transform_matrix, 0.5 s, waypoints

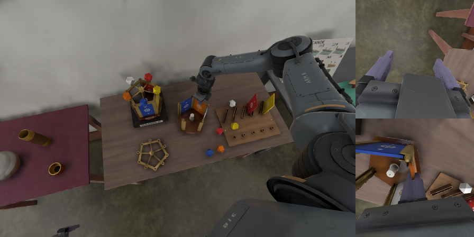R 443 -456 151, 0 0 -100, 11 -99 0, 3. L 341 399 195, 1 0 -100, 82 -58 0, 94. Base. Camera 203 -41 956, 29 -28 -92, -69 -72 0
right matrix: 0.994 0.112 0.001 0.443 0.112 -0.994 -0.001 -0.456 0.001 0.001 -1.000 0.151; gripper: 0.003
left matrix: 0.577 0.817 0.006 0.341 0.817 -0.577 0.001 0.399 0.004 0.004 -1.000 0.195; gripper: 0.094
base: 0.000 0.000 0.000

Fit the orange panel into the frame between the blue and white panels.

right matrix: 0.994 0.112 0.003 0.443 0.112 -0.994 -0.002 -0.456 0.002 0.002 -1.000 0.150; gripper: 0.026
left matrix: 0.577 0.817 0.006 0.341 0.817 -0.577 0.001 0.399 0.004 0.004 -1.000 0.196
